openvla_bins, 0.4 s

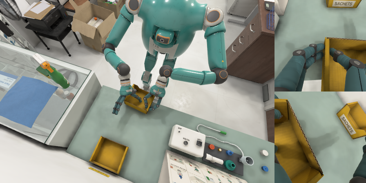R -49 103 785, 12 96 25, -71 26 -65, 126, tips 0 -102 126, 12 101 130, -12 102 129. L 83 100 787, -31 90 32, -91 -38 18, 9, tips 0 28 144, 12 2 145, -12 2 145. Base. Camera 1651, 1 -44 -90

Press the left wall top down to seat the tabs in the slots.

128 128 128 128 128 128 255 128 128 128 128 128 128 128 128 128 150 106 114 135 107 121 104 128 138 129 128 107 129 128 103 130 128 128 128
